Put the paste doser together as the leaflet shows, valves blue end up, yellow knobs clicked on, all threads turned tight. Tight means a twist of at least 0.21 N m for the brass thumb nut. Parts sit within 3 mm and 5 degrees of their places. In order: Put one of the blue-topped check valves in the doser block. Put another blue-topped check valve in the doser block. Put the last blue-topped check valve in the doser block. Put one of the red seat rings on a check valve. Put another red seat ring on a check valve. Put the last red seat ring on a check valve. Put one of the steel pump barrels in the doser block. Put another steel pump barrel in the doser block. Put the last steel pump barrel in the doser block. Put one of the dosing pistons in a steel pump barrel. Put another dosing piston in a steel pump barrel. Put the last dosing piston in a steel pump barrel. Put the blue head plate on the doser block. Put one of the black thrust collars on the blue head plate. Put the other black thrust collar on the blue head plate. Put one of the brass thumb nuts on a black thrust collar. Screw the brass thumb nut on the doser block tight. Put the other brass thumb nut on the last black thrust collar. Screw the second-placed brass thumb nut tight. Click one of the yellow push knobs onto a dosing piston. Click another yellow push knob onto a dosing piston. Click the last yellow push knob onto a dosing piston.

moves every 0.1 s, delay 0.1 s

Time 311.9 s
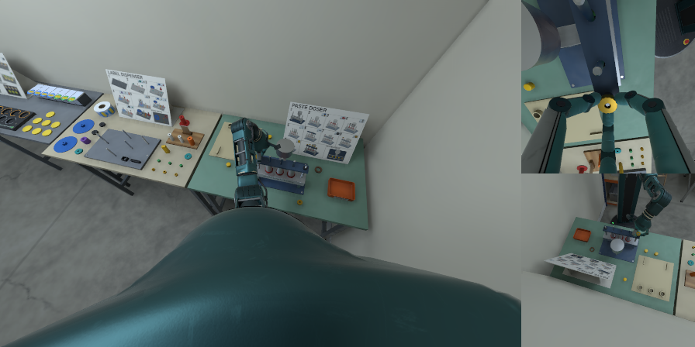C561 R497679374499600500413499451023t500479652i517510652m484509652e491632299

R500499499499553500500
R500499499499552500500
R500499499500550500500
R500499499500548500500
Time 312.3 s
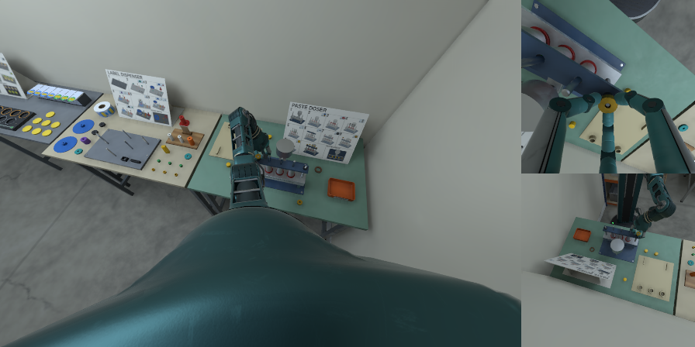C561 R497679374499600500402499519022t500480652i517510652m484509652e489620311

R500499498499532500500
R500499498499512500500
hold
hold
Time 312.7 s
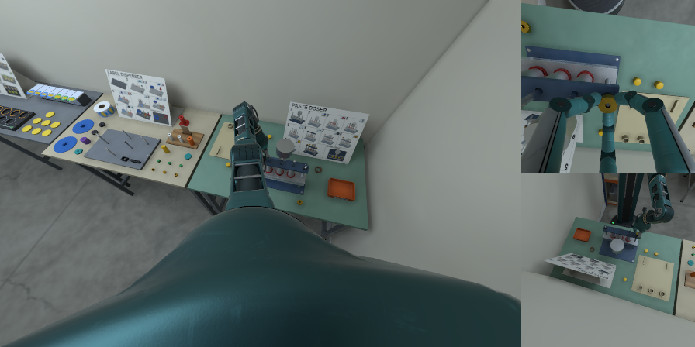C561 R497679374500600500421500562022t500480652i517510652m484509652e490608320

Rt500516493i480488489m520488488
R500499498500497500500t500503499i496498499m504498499
R500499498500496500500t500499500i501500500m499500500
R500500498500493501500t500499500i501501500
